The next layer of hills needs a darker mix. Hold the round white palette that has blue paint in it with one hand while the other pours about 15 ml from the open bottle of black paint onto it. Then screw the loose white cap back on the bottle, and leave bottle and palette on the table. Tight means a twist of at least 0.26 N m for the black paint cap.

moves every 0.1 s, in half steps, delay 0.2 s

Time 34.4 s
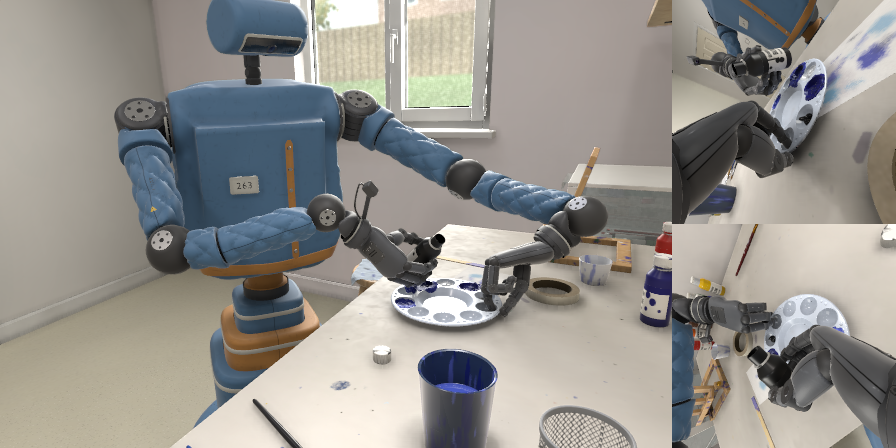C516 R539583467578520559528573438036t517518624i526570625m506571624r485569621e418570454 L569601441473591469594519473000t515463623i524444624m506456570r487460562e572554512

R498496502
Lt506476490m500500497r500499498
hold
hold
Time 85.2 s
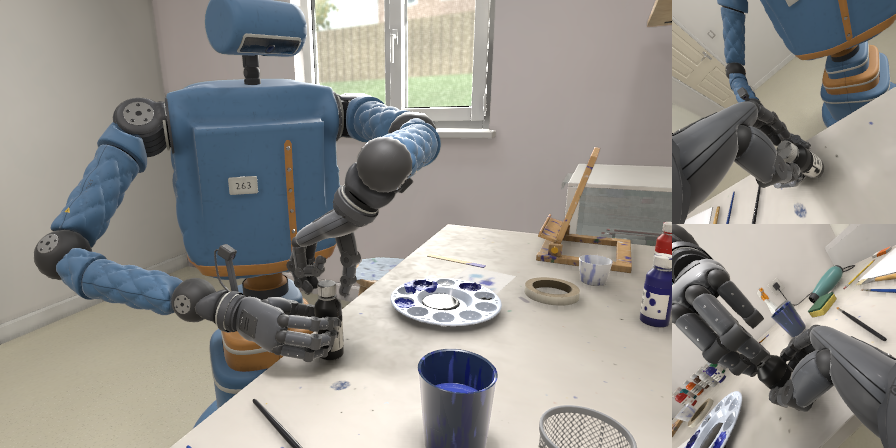C516 R491590414592522531532500405035t516518624i526570625m506571625r485569621e369570452 L492576415500600500595500469041t517482624i526424625m506425624r487460566e541525474

L500496502500412502500
L498496502498418502500e558470535
L498496502498426500500
L500496502500434502500
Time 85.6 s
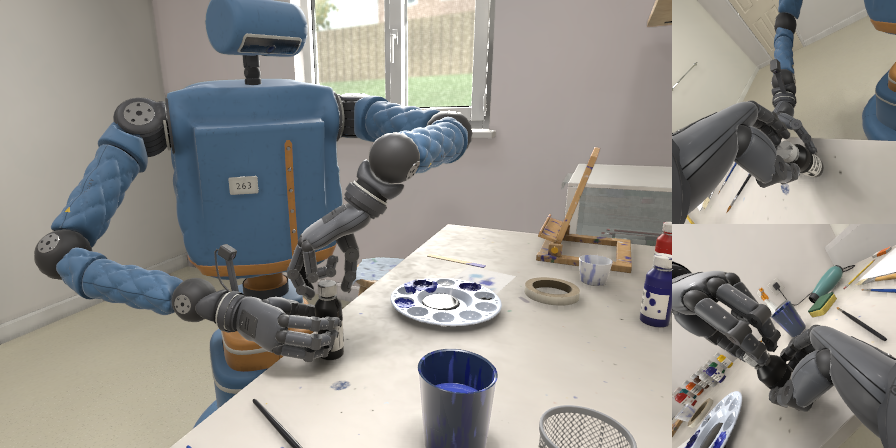C516 R491590414592523531532500405035t516518624i526570625m506571625r485569621e369570452 L492576415500600500596500527041t517482624i526424625m506425624r487460566e558522484

L500498502502438502500
L500498502502440500500e503458505
L498496502500440500500e494452499
L498496502500440500500
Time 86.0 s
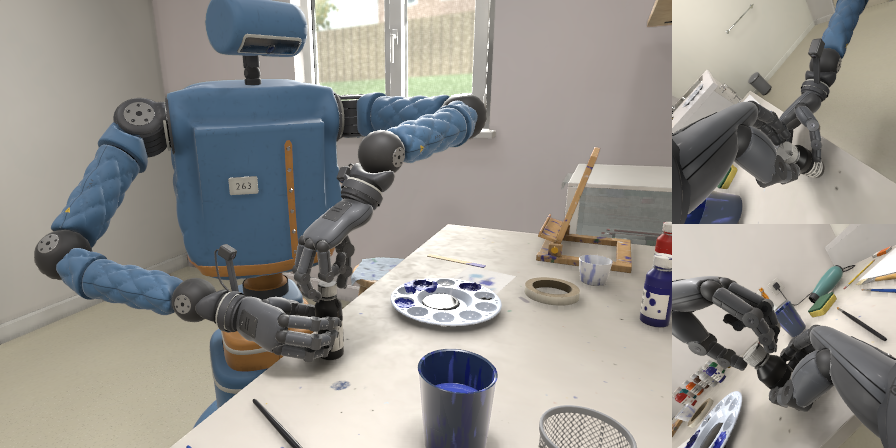C516 R491590414592523531532500405035t516518624i526570625m506571625r485569621e369570452 L492576415500600500571500570041t517482624i526424625m506425624r487460566e562513487

L500498502500438500500
L500500500500432500500
L498496500500428500500e471496478
L498496502500418502500
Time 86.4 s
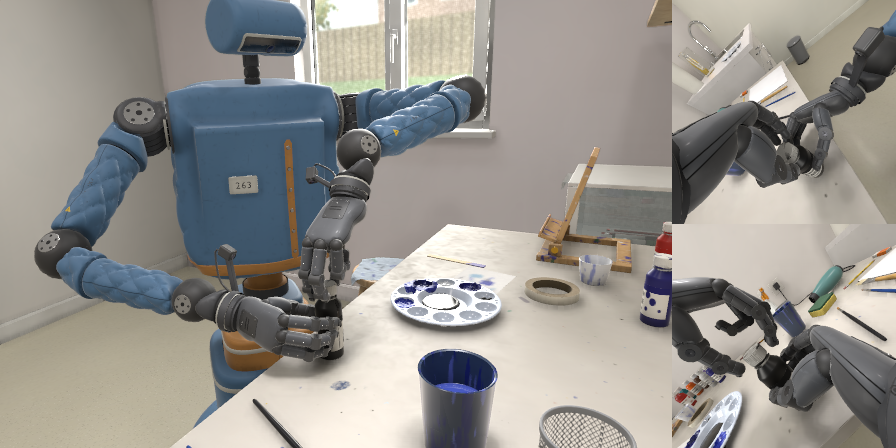C516 R491590414592523531532500405035t516518624i526570625m506571625r485569621e369570452 L492576415501600501532499595041t517482624i526424625m506425624r487460566e559508485

L500498500500408500500e445498464
L500498500500404500500
L500496500500404500500
L500498502500404500500e421512462
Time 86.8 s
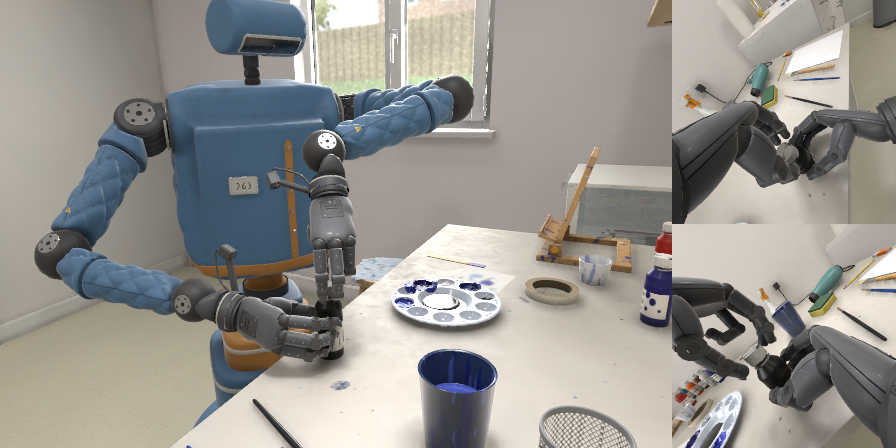C516 R491590414592523531532500405035t516518624i526570625m506571625r485569621e369570452 L492576414500600500468500595041t517482624i526424625m506425624r487460566e548508478

L499500504502406500500
L499498504502418500500
L501498504500434498500
L502500502500464498500
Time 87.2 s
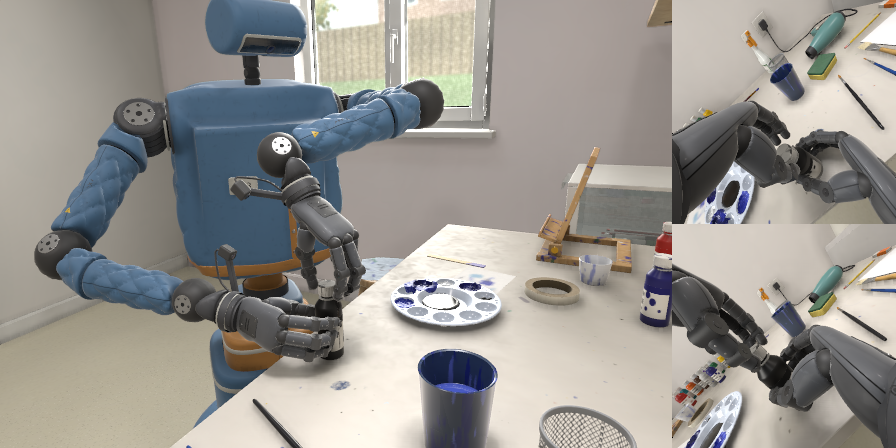C516 R491590414592522531532500405035t516518624i526570625m506571625r485569621e369570452 L492575414499600500413500550041t517482624i526424625m506425624r487460566e532512471

Rt503530492 L500498502500490500500
hold
hold
L502498502500500500500
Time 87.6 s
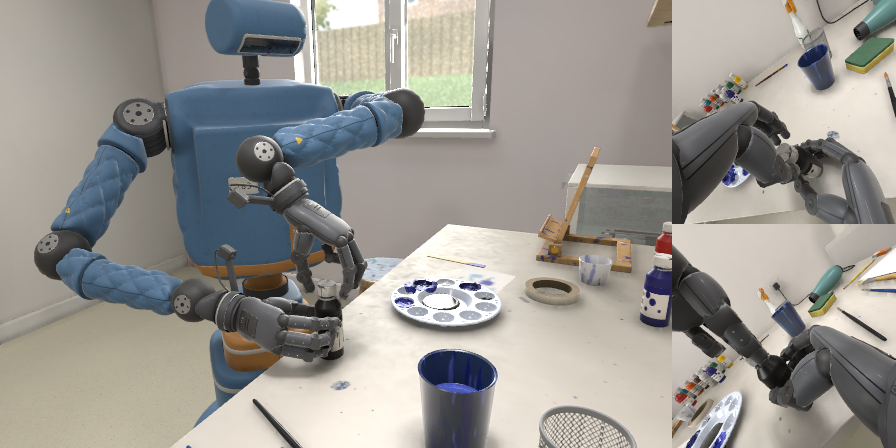C516 R491590414592522531532500405035t516518624i526570625m506571625r485569621e369570452 L492575414500600500404500528041t517482624i526424625m506425624r487460566e528513470

hold
hold
hold
L500498502
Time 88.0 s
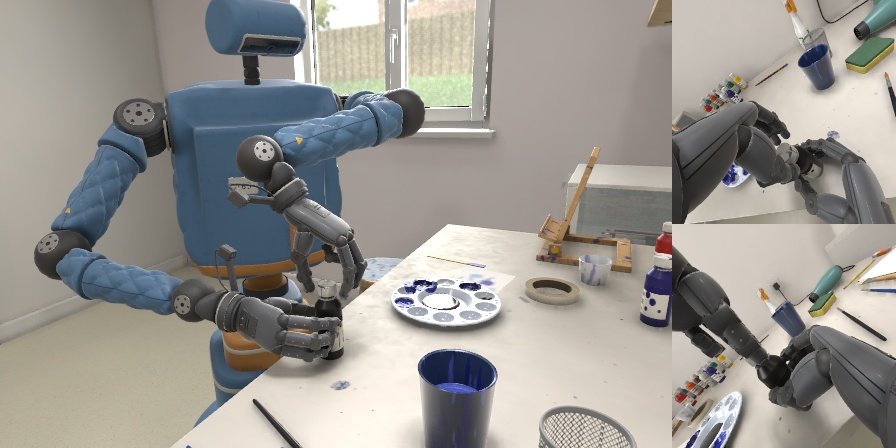C516 R491590414592522531532500405035t516518624i526570625m506571625r485569621e369570452 L492575414500600500404500528041t517482624i526424625m506425624r487460566e528513470

hold
Lt500497500i500504500m500502500
Lt500495500i499506500m500505500
Li499506500
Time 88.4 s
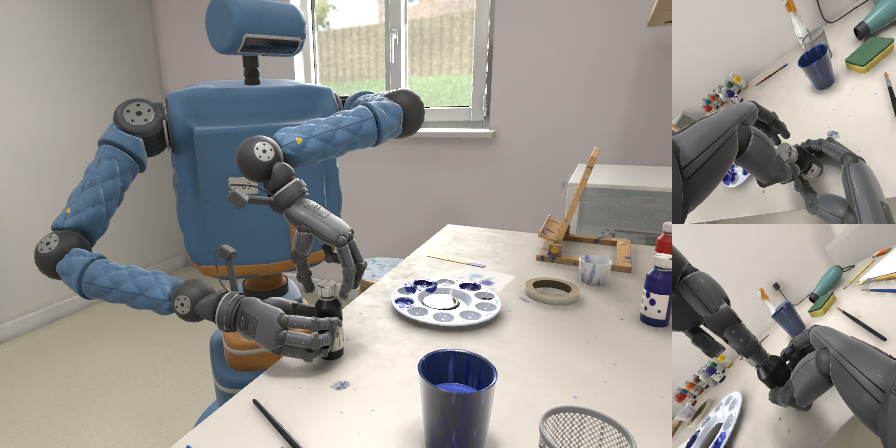C516 R491590414592522531532500405035t516518624i526570625m506571625r485569621e369570452 L492576414500600500404500528041t517482624i526424625m506425624r487460566e528513470

Lt500496500i499506500m500505500
Lt500496500i499506500m500505500
Li499506500m500505500
Lt500496500i499506500m500505500
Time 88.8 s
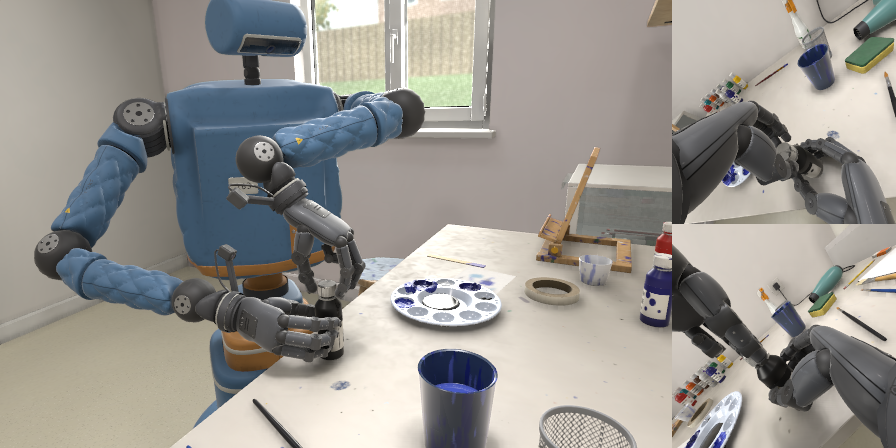C516 R491590414592522531532500405035t516518624i526570625m506571625r485569621e369570452 L492576414500600500404500528027t517476624i525433625m506431624r487460566e528513470

Lt500501500m500505500
Lt500499500i500503499m500501500
Lt501486497i499508498m500505498r500500499
Lt502472491i499513495m500510495r500500497
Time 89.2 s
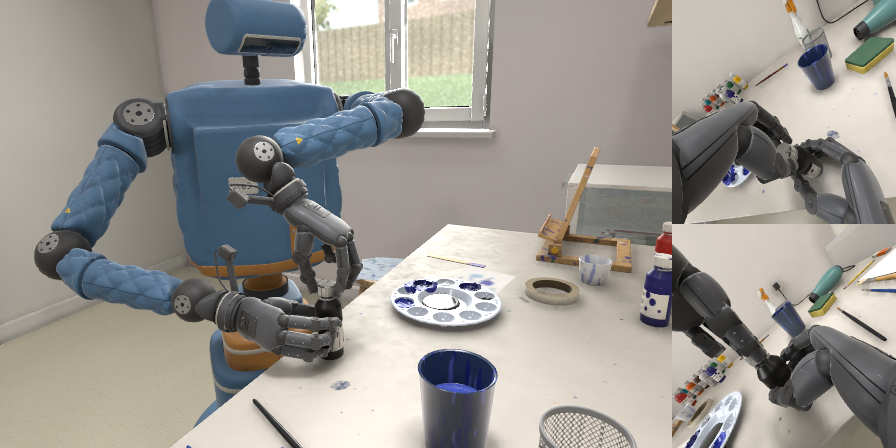C516 R491590414592522531532500405035t516518624i526570625m506571625r485569621e369570452 L492575414500600500404500528023t517476624i525437626m506436625r487460566e528513470

Lt504464486i499518493m500515493
Lt504466487r500500497
Lt504466487i498519493m500516493r500500497
Lt504467486r500500497
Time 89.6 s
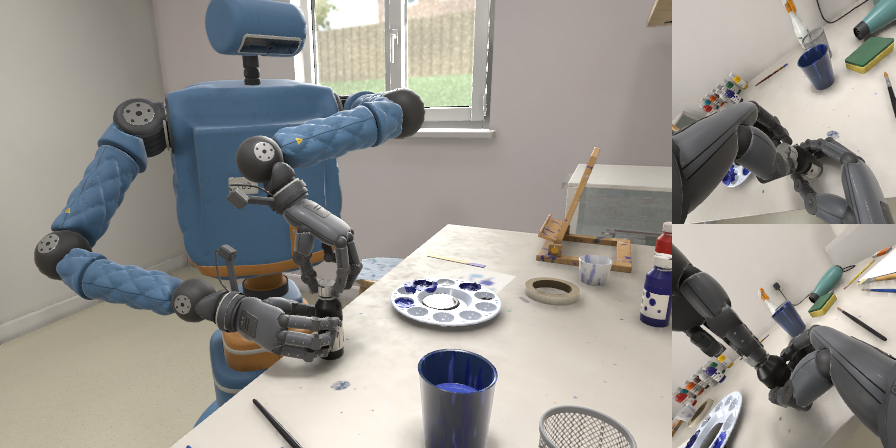C516 R491590414592522531532500405035t516518624i526570625m506571625r485569621e369570452 L492576414500600500404500528019t517472623i525438625m506436624r487460563e528513470

Lr500500497
hold
Lr500499497
L502496502500502500500
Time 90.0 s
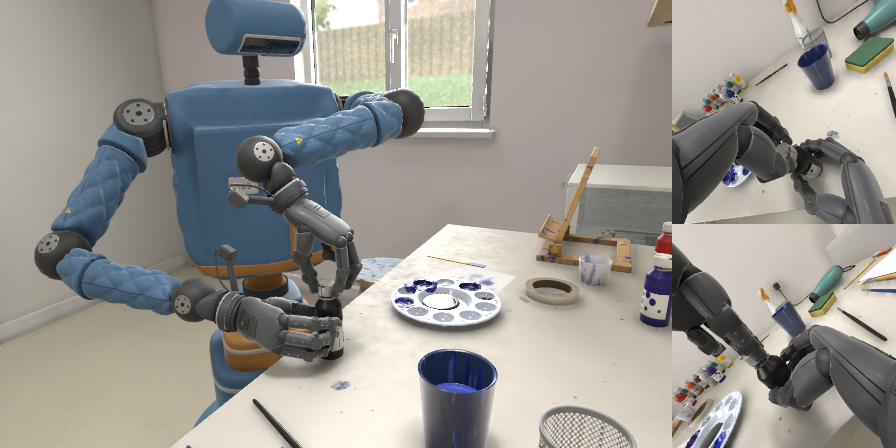C516 R491590414592523531532500405035t516518624i526570625m506571625r485569621e369570452 L492576414500600500404500528018t517472623i525438625m506436624r487460559e528513470

L502496502500516500500e512490504
L502498502500534502500m500517492r500499499
L501496504500550500500
L501496504500562500500
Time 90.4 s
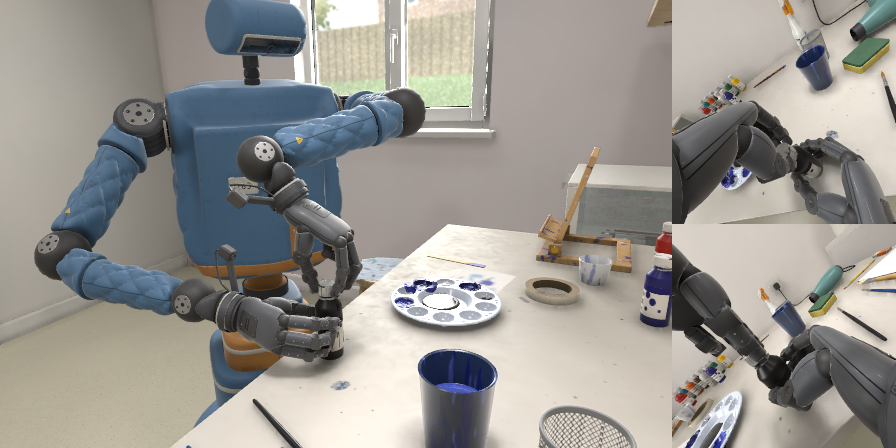C516 R491590414592522531532500405035t516518624i526570625m506571625r485569621e369571452 L492576414500600500407500537018t517472623i525438625m506436624r487459557e531512471

L500498502500568500500e553484522
L500496502500570500500
L502496502500570502500
L502498502500570502500
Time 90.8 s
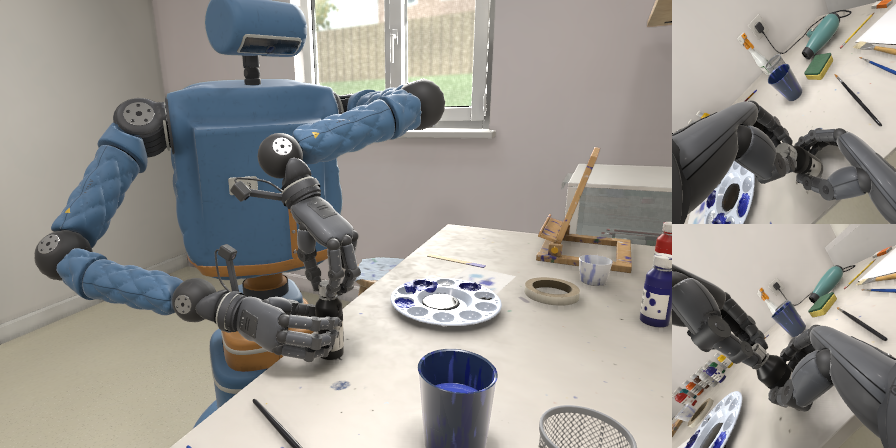C516 R491590414592523531532500405035t516518624i526570625m506571625r485569621e369570452 L492576414501600500435500576018t517472623i525439625m506436624r487458557e542508475

L502496502500570500500e549494527
L500496502500568500500
L502496502498560502500
L502496500498548502500
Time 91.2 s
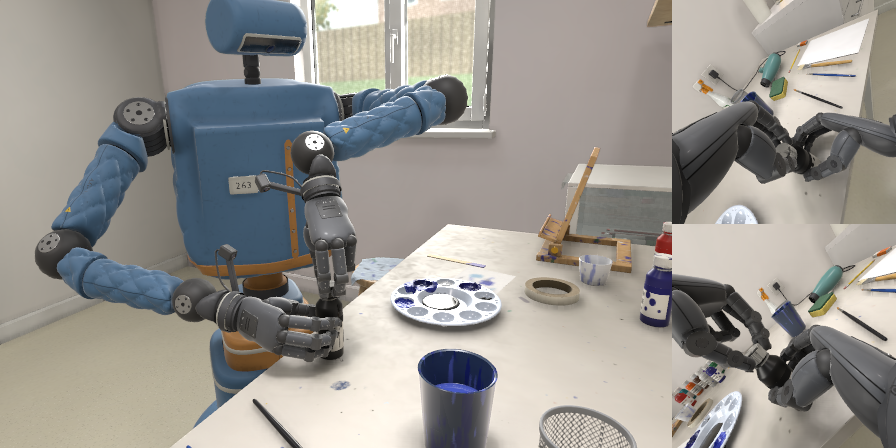C516 R491590414592523531532500405035t517518624i526570625m506570625r485569621e369570452 L492576415501600501483499598018t518472623i525438625m506436624r487458557e553508481

L500496500500526500500t500467486m500515493r500499500
L500496502500508500500
hold
L500496502
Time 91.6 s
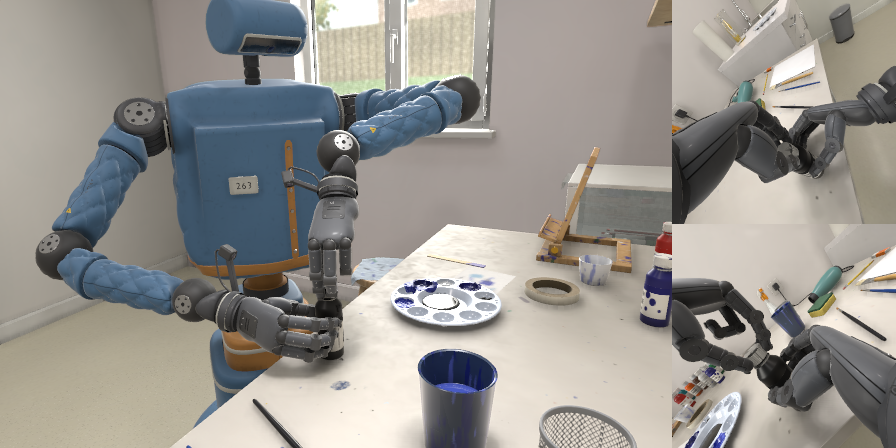C516 R491590413593523531531500405035t517518624i526570625m506570625r485568621e369571452 L492576415500600500510500599018t522472623i525437626m506438624r486458557e557508484

Lt497467486i498521491m500514493
hold
hold
L498494502t496467487
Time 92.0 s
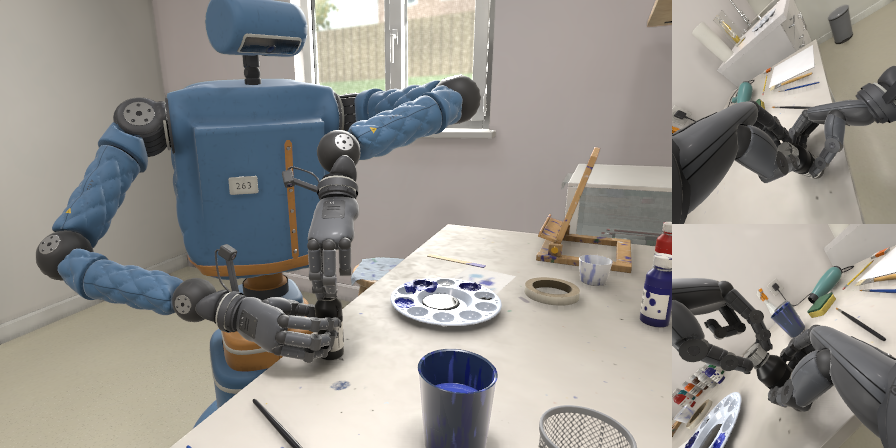C516 R491590413593523530531500405035t517518624i526570625m506570625r486568621e369571453 L492576415500600500510500599018t522472623i525437625m506438624r486457557e557508484

hold
Rt501530492m500492498r500499500
hold
Lt495467486i498521492
